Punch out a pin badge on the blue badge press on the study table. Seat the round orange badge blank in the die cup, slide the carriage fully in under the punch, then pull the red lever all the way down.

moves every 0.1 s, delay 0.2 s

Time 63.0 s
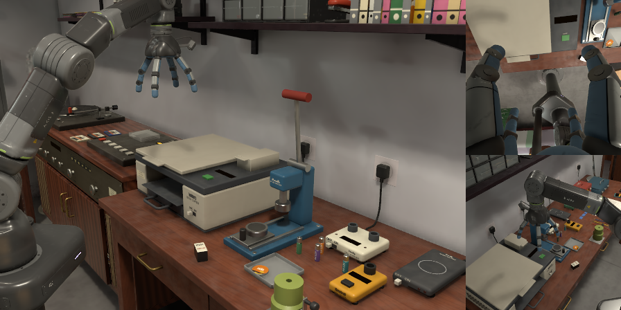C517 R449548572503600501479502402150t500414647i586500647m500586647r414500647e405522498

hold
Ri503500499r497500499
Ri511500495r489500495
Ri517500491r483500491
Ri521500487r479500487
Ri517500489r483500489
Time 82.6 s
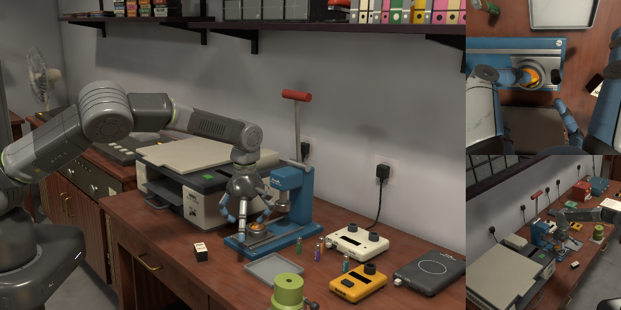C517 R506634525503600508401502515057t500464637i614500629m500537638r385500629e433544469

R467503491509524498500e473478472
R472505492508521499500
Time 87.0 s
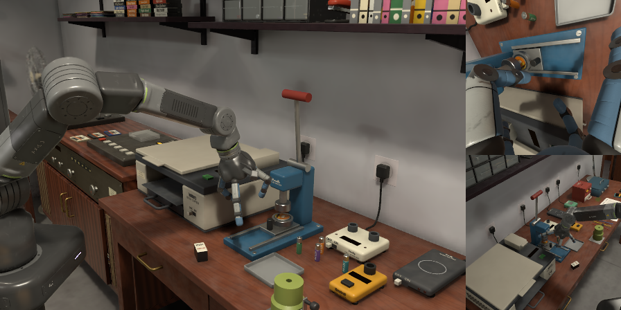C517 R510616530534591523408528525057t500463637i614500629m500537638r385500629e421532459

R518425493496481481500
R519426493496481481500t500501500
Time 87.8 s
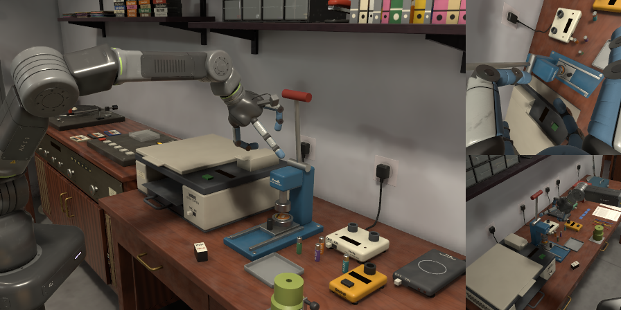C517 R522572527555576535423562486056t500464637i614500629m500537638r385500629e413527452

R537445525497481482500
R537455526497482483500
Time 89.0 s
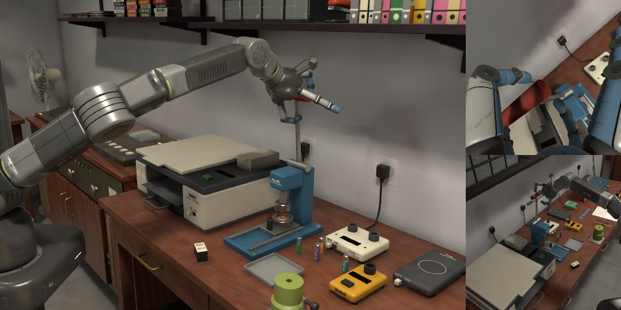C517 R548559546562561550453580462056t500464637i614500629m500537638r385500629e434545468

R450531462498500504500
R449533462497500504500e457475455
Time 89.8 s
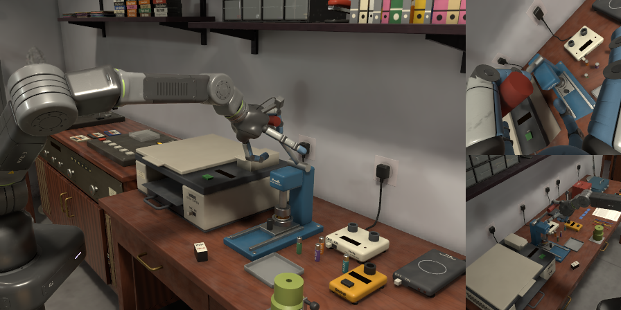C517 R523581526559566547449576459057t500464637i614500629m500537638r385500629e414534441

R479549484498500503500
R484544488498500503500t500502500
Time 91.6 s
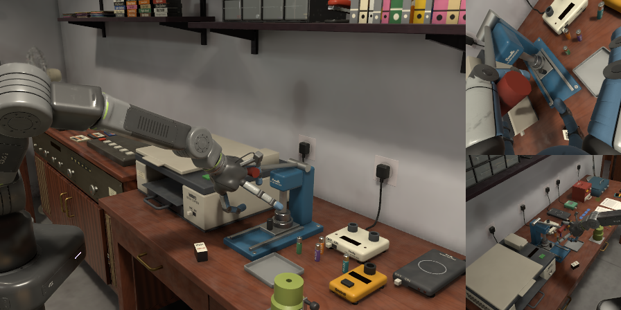C517 R510610516555570545445571457061t500461639i614500629m500538640r385500629e409533435

R514453511501500498500t500483503m500513502e500498503
R520443516502500497500t500487500m500509500e504499507
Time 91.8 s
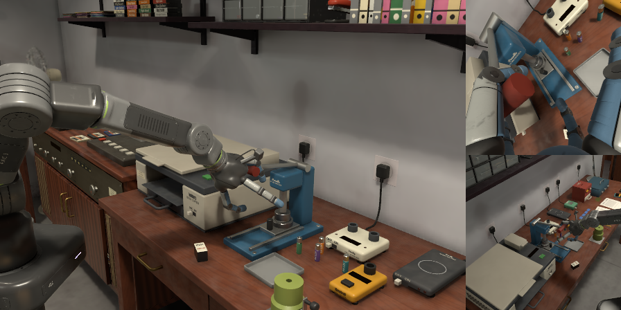C517 R511608516556570545445571457078t500453649i614500629m500547646r385500629e409533435

R526438520502500497500t500492498e511501510
R532438525503500497500t500497498e518504516
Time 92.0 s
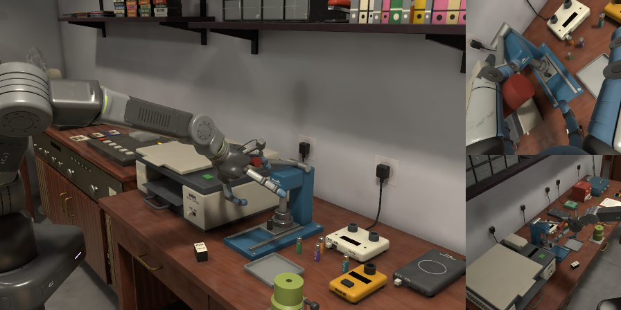C517 R513601518556569545446572457098t500441650i614500629m500555647r385500629e408532435

R537439528503500496500t500500498m500501500
R541445532503500496500t500502498
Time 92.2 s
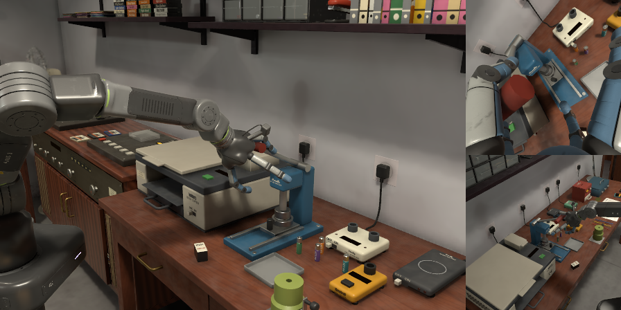C517 R516592521557568546447573458105t500436649i614500629m500557646r385500629e409532436

R545450535503500496500t500503498
R549458538503500496500t500503499
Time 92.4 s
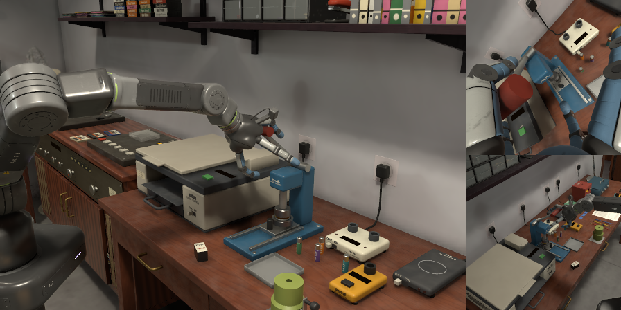C517 R522583525558567547448575459105t500436648i614500629m500558646r385500629e412533439

R551464539503500496500t500503500
R550469539503500496500t500503500
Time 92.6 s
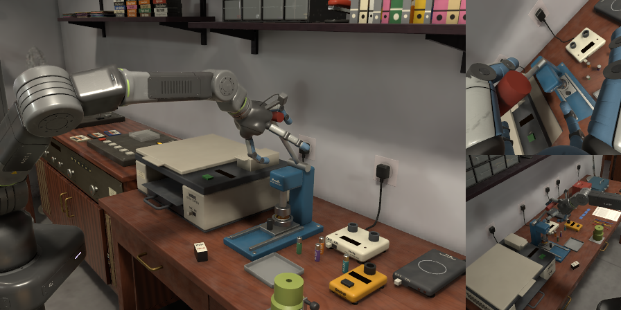C517 R528576530559565548449576460104t500438646i614500629m500558647r385500629e417535443

R547471536
R536467529502500497500
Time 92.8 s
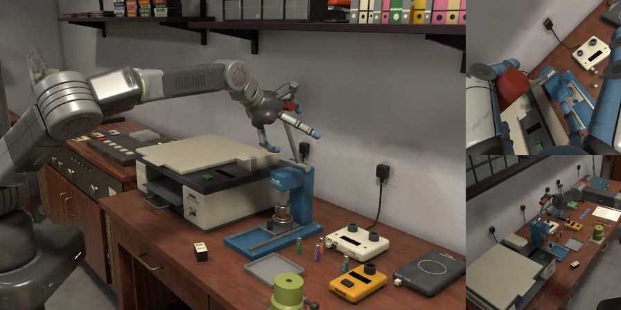C517 R536570536560563549451578461102t500440647i614500629m500558647r385500629e423538450

R524460518
R504454503
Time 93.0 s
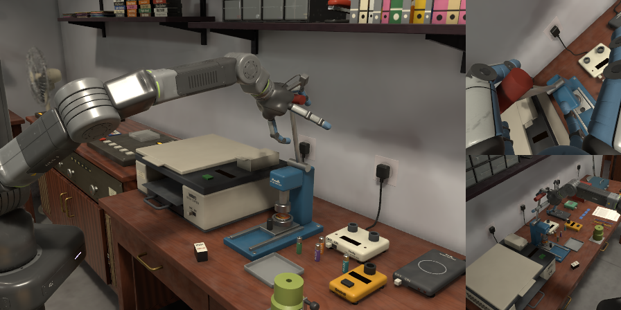C517 R543566542561562550452579461101t500441646i614500629m500558647r385500629e429542457

R486451489
R468455475
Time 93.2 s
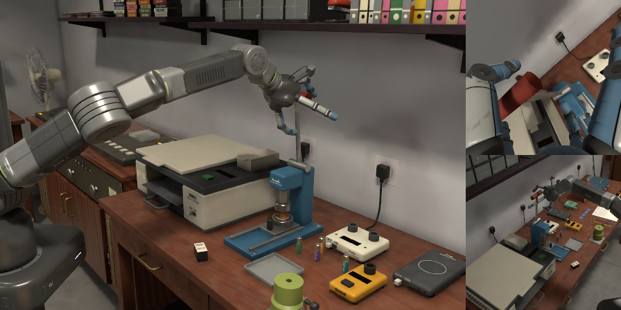C517 R547560545562561550453579462100t500442646i614500629m500558647r385500629e433545465

R456461466
R452473462
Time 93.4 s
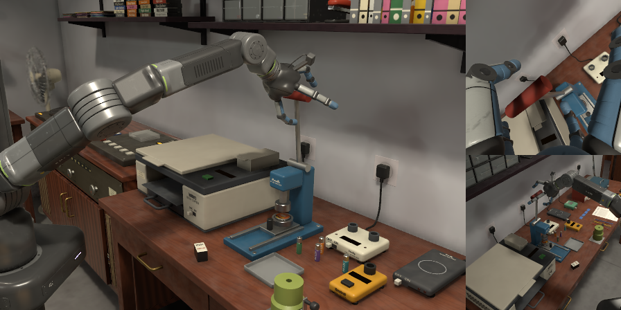C517 R545553544562560550453580462100t500442646i614500629m500558647r385500629e432543467

R453484464
R460493471
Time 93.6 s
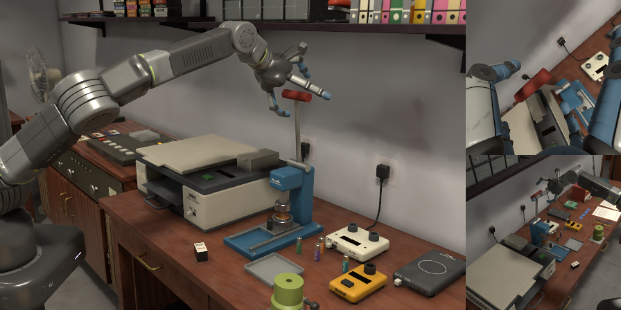C517 R539547538562560550453580462100t500442646i614500629m500558647r385500629e428539461

R469497478
R480499486
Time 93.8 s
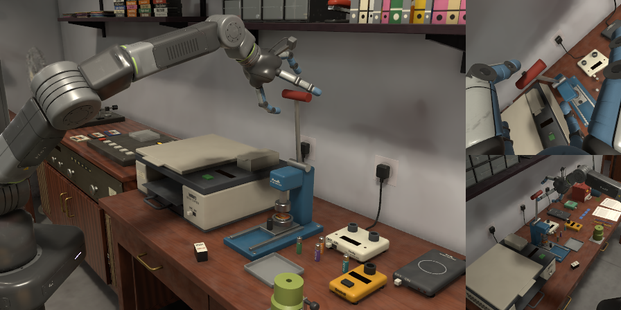C517 R532544533562560550453580463100t500442646i614500629m500558647r385500629e421534454

hold
hold
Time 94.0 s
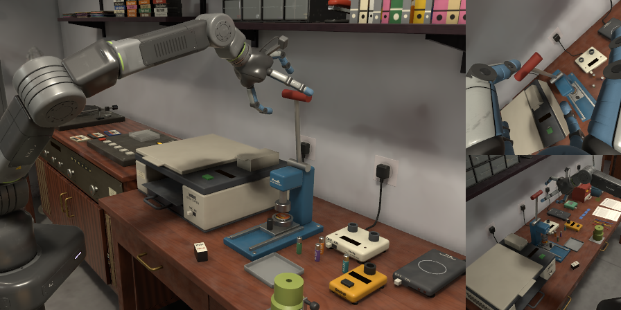C517 R527544529562560550453580462100t500442646i614500629m500558647r385500629e416531448

hold
hold
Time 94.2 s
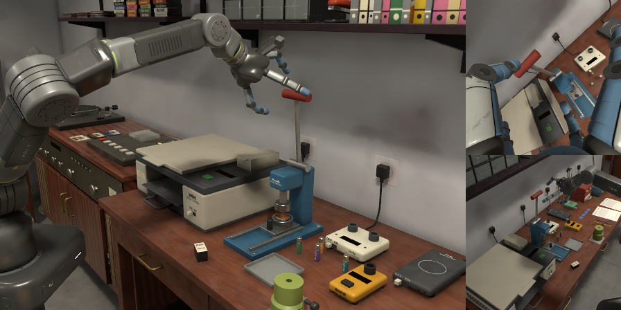C517 R525544528562560550453580462100t500442646i614500629m500558647r385500629e414530446

hold
hold
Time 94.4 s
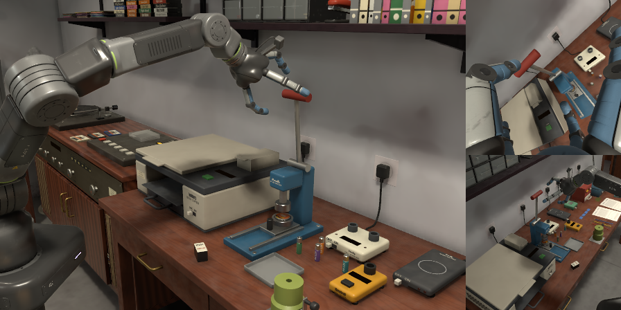C517 R525544528562560550453580462100t500442646i614500629m500558647r385500629e414530446

hold
hold
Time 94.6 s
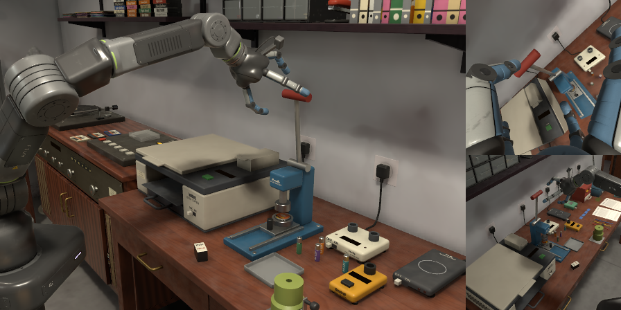C517 R525544528562560550453580462100t500442646i614500629m500558647r385500629e414530446

hold
hold
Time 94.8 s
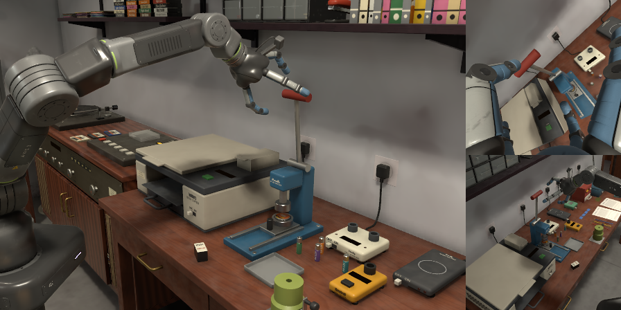C517 R525544528562560550453580462100t500442646i614500629m500558647r385500629e414530446

hold
hold
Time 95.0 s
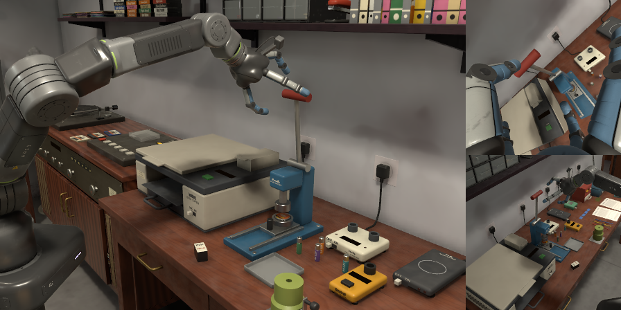C517 R525544528562560550453580462100t500442646i614500629m500558647r385500629e414530446

done
